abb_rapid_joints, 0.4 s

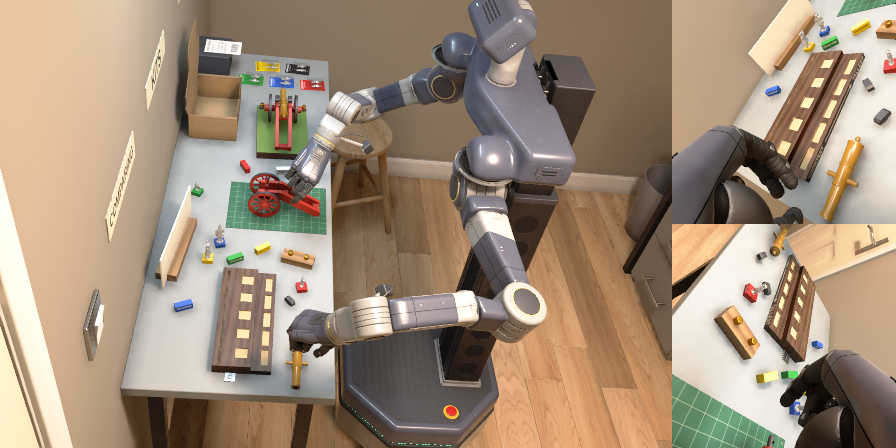R joints 31 51 -71 113 44 -76 -21, 451 0 932, 41 -9 -91, 21 98 0, 31, tips 15 14 125, 15 77 126, 6 44 75, -10 40 66, -21 39 60. L joints 93 80 -78 77 108 -78 -56, 415 500 961, 0 -1 -100, -81 59 -1, 15, tips 16 -35 122, 23 -65 124, 6 -65 124, -10 -40 65, -21 -39 59. Torso joints 551. Base. Camera 523 1370 2138, -10 -72 -69, -99 2 12
T_ROB_R: MoveAbsJ [30.6,50.6,-71.5,112.8,43.5,-76.2,-21.2], vmax, fine, tool0;
T_ROB_R: g_MoveTo 31.3;
T_ROB_R: Set_thumb [15.3,14.1,124.8];
T_ROB_R: Set_index [15.0,77.2,125.6];
T_ROB_R: Set_middle [6.2,43.7,74.6];
T_ROB_R: Set_ring [-10.1,40.0,66.2];
T_ROB_R: Set_little [-21.5,38.9,59.6];
T_ROB_L: MoveAbsJ [93.3,80.3,-77.9,76.6,108.3,-77.6,-55.6], vmax, fine, tool0;
T_ROB_L: g_MoveTo 15.3;
T_ROB_L: Set_thumb [15.7,-34.7,122.2];
T_ROB_L: Set_index [23.2,-64.9,124.3];
T_ROB_L: Set_middle [6.1,-65.0,123.8];
T_ROB_L: Set_ring [-9.8,-40.2,64.8];
T_ROB_L: Set_little [-21.0,-39.1,58.5];
Set_torso [550.5];
Set_base [0.0,0.0,0.0];

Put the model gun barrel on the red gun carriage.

T_ROB_R: MoveAbsJ [14.5,52.2,-66.4,107.2,36.9,-82.6,1.0], vmax, fine, tool0;
T_ROB_R: g_MoveTo 12.6;
T_ROB_R: Set_thumb [15.3,26.2,124.8];
T_ROB_R: Set_index [15.6,63.4,125.2];
T_ROB_R: Set_middle [6.2,43.6,74.0];
T_ROB_R: Set_ring [-10.2,40.2,65.3];
T_ROB_R: Set_little [-21.2,38.9,59.9];
T_ROB_L: MoveAbsJ [96.3,79.1,-82.4,83.8,101.8,-67.0,-40.8], vmax, fine, tool0;
T_ROB_L: g_MoveTo 27.6;
T_ROB_L: Set_thumb [15.0,-25.7,124.3];
T_ROB_L: Set_index [23.3,-68.5,125.7];
T_ROB_L: Set_middle [6.1,-68.2,125.7];
T_ROB_L: Set_ring [-9.8,-40.3,65.9];
T_ROB_L: Set_little [-20.8,-39.6,59.0];
Set_torso [549.3];
